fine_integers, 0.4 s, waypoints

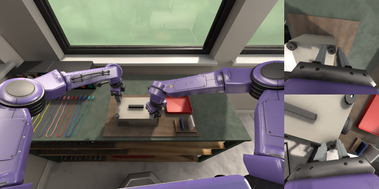R 444 -110 130, 0 0 -100, 41 -91 0, 34. L 586 88 131, 0 0 -100, 98 -18 0, 34. Base. Head -6 52. Camera 126 -8 727, 62 -6 -78, -10 -100 0
44445,-11041,13032,-30713,-6590,18,3373,58598,8819,13083,-24106,-20067,0,3439,0,0,0,-999,8996

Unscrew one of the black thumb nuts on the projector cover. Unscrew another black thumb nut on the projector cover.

44447,-11044,13011,-29967,9426,-3,3373,58624,8872,13108,-30880,-5483,-34,3439,0,0,0,-994,8996
